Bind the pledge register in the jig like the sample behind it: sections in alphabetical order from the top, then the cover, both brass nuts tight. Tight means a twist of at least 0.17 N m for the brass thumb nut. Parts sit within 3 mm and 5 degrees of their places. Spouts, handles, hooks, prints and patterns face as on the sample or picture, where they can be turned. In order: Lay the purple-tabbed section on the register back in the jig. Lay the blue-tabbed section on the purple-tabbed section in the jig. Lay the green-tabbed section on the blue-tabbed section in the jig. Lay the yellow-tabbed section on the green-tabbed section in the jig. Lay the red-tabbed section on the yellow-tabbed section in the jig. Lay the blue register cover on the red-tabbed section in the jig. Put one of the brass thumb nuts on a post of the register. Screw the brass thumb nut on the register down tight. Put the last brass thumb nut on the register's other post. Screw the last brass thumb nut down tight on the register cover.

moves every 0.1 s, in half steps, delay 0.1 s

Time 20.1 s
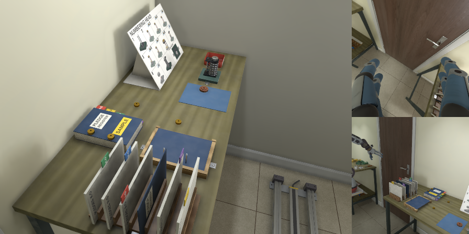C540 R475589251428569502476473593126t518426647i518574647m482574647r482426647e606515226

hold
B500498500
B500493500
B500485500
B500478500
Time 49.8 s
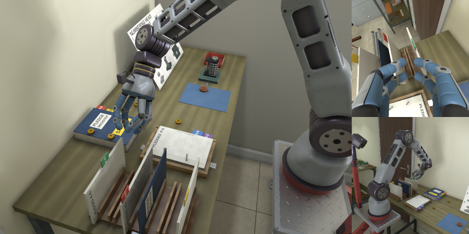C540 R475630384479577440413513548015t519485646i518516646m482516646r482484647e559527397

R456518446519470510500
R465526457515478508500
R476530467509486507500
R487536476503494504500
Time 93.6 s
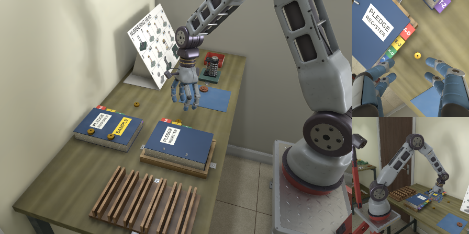C540 R521661458502599486445512582065t518459646i518540646m482540647r482459647e567531423

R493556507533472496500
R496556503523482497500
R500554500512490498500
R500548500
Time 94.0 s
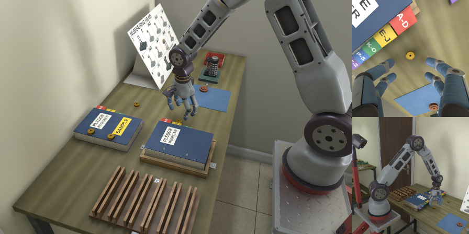C540 R520673460506600505433500574065t518459646i518540646m482540647r482459647e560536423

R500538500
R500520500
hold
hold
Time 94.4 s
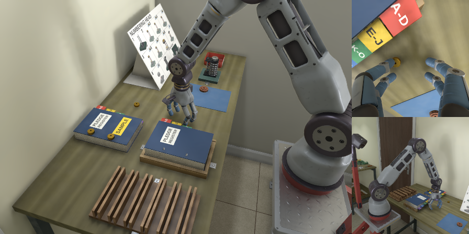C540 R520678460506600505433500574065t518459646i518540646m482540647r482459647e557538425

hold
R509494495500492500500
R515486490500484500500
R522484485500480500500
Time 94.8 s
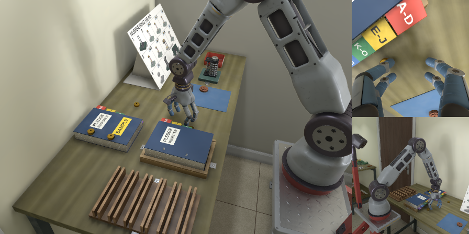C540 R521677459505600506428500570065t518459646i518540646m482540647r482459647e559537424

R529492481500478500500
R533500478500478500500
R533506478500478500500
R529510481500480500500
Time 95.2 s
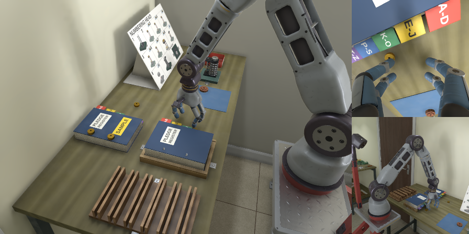C540 R528677455504600506418500557065t518459646i518540646m482540647r482459647e562533421

R520512486500484500500
R511510493500490500500
hold
R500500500
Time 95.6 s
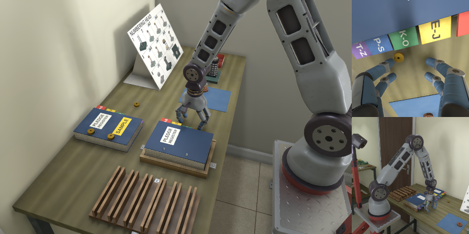C540 R531679453503600507413500550065t518459646i518540646m482540647r482459647e562533421

hold
R502500500t500498500i500502500m500502500r500499500
R510498497500490500500t500495500i500505500m500505500r500495500
R521496495500478500500t500494500i500506500m500506500r500494500
R525498495500474500500
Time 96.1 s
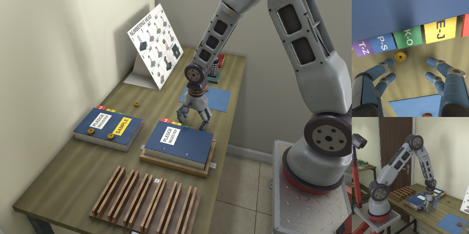C540 R533678452503600507410499543073t518455646i518544646m482544647r482455647e564532421

R523502495500476500500
R513502496500484500500
hold
hold
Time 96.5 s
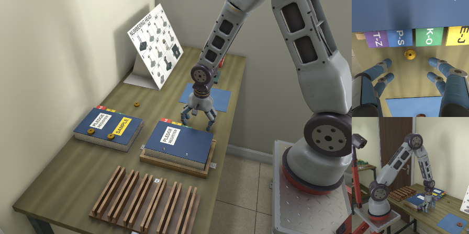C540 R536678451502600507405499532077t518453646i518546646m482546647r482453647e565531421

hold
R497508496t500504500i500496500m500497500r500503500
R493516491500500498500t500508500i500493500m500493500r500507500
R493518489t500511500i500490500m500490500r500510500
R497514490t500511500i500489500m500489500r500511500
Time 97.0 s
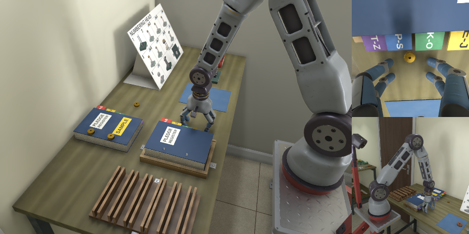C540 R535681450503600507405500532063t518461646i518540646m482540647r482459647e563533421

R499508494t500511500i500488500m500488500r500511500
R499504496t500511500i500488500m500488500r500512500
Rt500511500i500488500m500488500r500512500
Rt500511500i500488500m500488500r500512500
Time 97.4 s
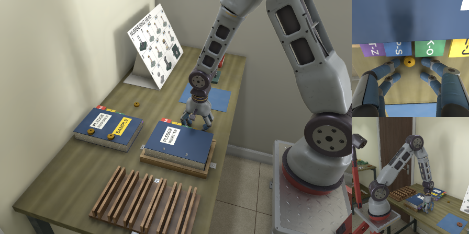C540 R535682449503600507405500532037t518475646i518528646m482526647r482473647e562533421

Rt500511500i500489500m500489500r500512500
R500500502t500505500i500489500m500495500r500507500
R500502502t500505500i500495500m500494500r500506500
Rt500503499i500497499m500496499r500504499
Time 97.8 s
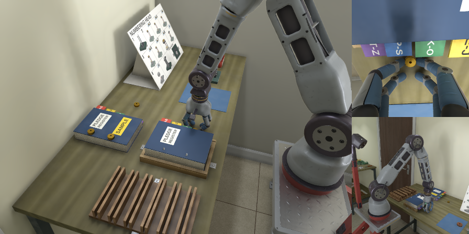C540 R535682449503600507405500532021t518481647i518519647m482517647r482484647e562533421

Rt500509497i500491496m500490496r500510496
R500502500t500513495i500483493m500485493r500515493
Rt500513495i500482493m500486494r500514494
R500500500500500500500t500514495i500481493m500490496
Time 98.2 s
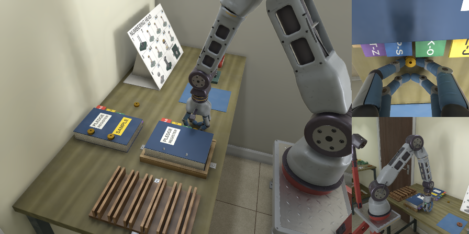C540 R535682449503600507405500532019t518483646i518519646m482506643r482494643e562533421

R500488502
R501474504
R501456504
R501444504500498500500
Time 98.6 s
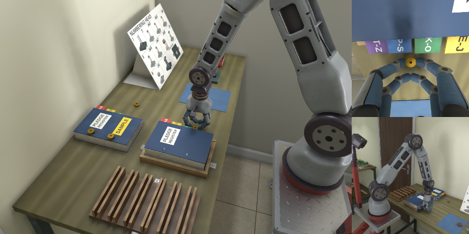C540 R535677449503600507405500532019t518484647i518519646m482506643r482494643e565530419

R498432504500486500500
R494426503500468500500
R489428493500434500500
R482436480500404498500
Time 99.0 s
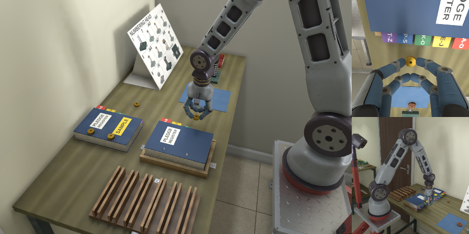C540 R534661449500600508400500505019t518484647i518519646m482506643r482494643e575522411

R475450459500390498500
R471464438500386498500
R470480418500384500500
R469490406500384500500
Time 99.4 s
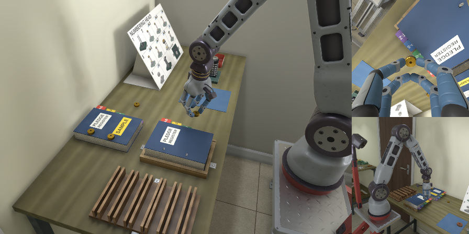C540 R528653436495600506430501428019t518484647i518519646m482506643r482494643e580517401

R472496400500384500500
R474496398500384500500
R480496399500384500500
R484498401498384498500
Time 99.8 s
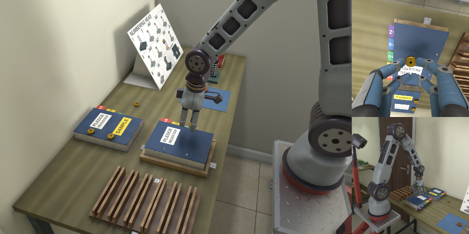C540 R522652414492600501510501401019t518484647i518519646m482506643r482494643e580516393

R489500412498384498500
R493502425498390500500
R497502443500412500500
R499504462500436500500
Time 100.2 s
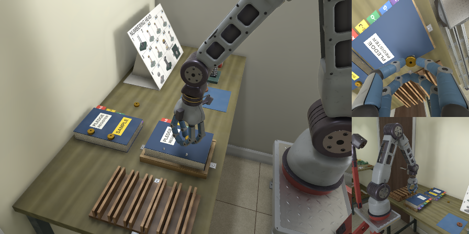C540 R520652397495600495578501437019t518484647i518519646m482506643r482494643e579516388

R500502480498466500500
hold
hold
R500500502500500500500
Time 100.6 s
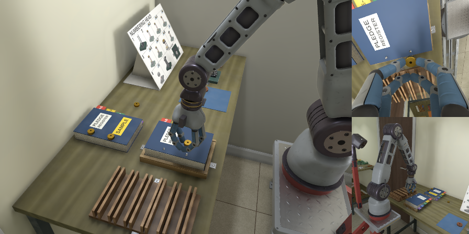C540 R520653395496600494586500450019t518484647i518519646m482506643r482494643e578516387

R500504502
R501520504
R503536506
R503542504
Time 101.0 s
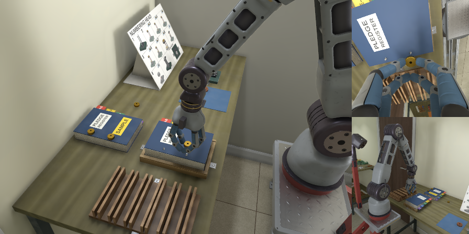C540 R520657396496600494586500450019t518484647i518519646m482506643r482494643e575517388

R502538500
R500528500
R500520500
R500514500
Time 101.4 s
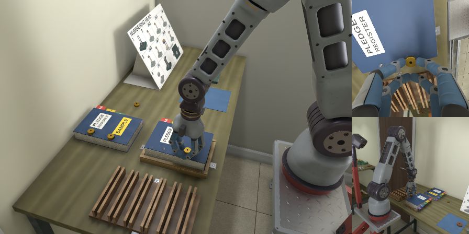C540 R521663396496600494586500450019t518484647i518519646m482506643r482494643e569520389

R500510500
R500508500
R500510500500506500500
R498506502500530500500
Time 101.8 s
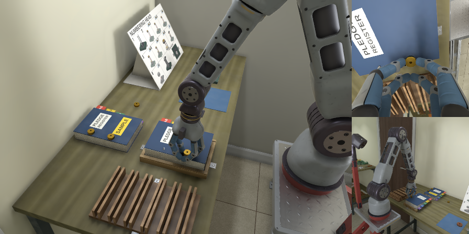C540 R520666396496600494586500448019t518484647i518519646m482506643r482494643e567521390

R495502505500558500500
R495502509500582500500
R495502511500596500500
R497500512500602502500
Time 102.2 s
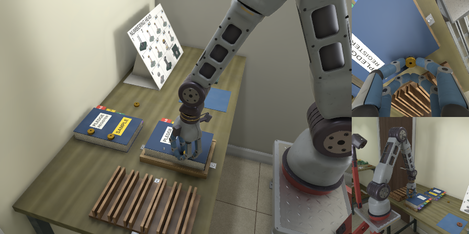C540 R519666398493600497545500410019t518484647i518519646m482506643r482494643e567521390

R498500514500602502500
R500502514498602500500
R502502512498602500500
R506500513500600500500
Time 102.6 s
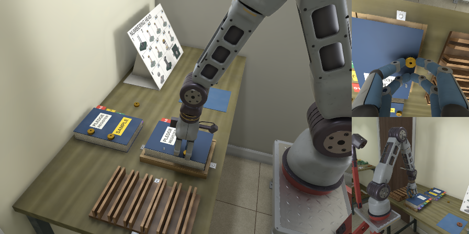C540 R519666401493600502470500405019t518484647i518519646m482506643r482494643e567521390

R509500511500600500500
R509502509500602500500
R511502507500604500500
R513500506500608502500
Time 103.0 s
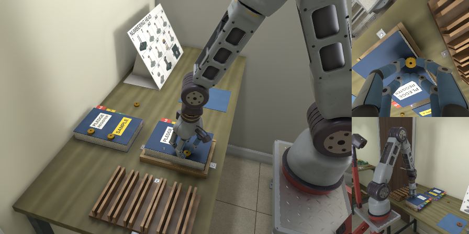C540 R521666403497600507412501452019t518484647i518519646m482506643r482494643e567521389

R516500502500612502500
R516502498500616500500
R517502496498616500500
R515500494498616500500
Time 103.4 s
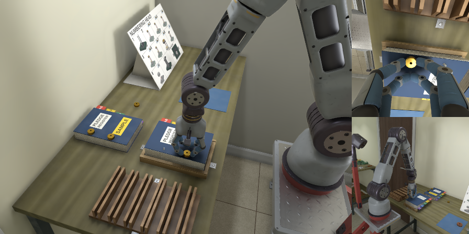C540 R525666403503600507406500535019t518484647i518519646m482506643r482494643e567521389

R513500490500616500500
R510502487500616500500
R508502487500616500500
R504500484500616500500
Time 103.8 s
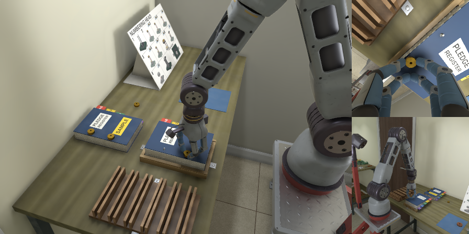C540 R527666400507600502467500594019t518484647i518519646m482506643r482494643e567521389

R500500484500616500500
R498502486498616500500
R494500487498616500500
R492500487500616500500
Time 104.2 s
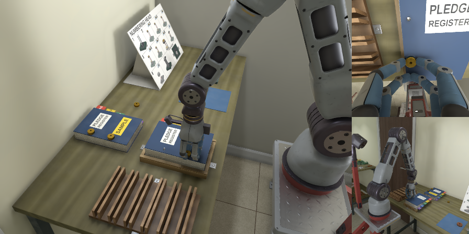C540 R526666397506600496551501586019t518484647i518519646m482506643r482494643e567521390

R489502489500614500500
R487500492500614502500
R484500496500616502500
R484500498500612500500
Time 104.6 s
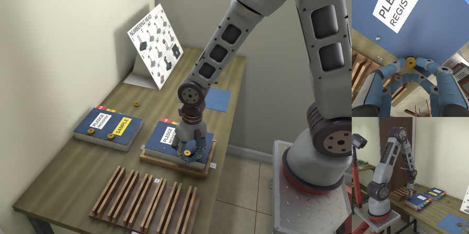C540 R523666395500600493599501516019t518484647i518519646m482506643r482494643e567521390

R490500501500576500500
R496500500500530500500
R500500500500506500500t500510496i500486495m500497499r500504499
Rt500506498i500491498m500502501r500499501
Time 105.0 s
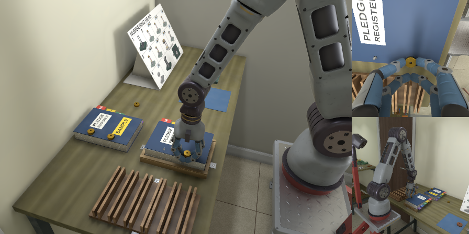C540 R522666395498600493598500482019t518484647i518519646m482506643r482493644e567521390

Ri500492498
R500500500500496500500t500503499i500497499m500499500
R500502500500494500500t500501500i500499500r500501499
R502500498500492500500t500500499i500500499m500499499r500500499
R502498498500488500500t500499499i500500499m500500499
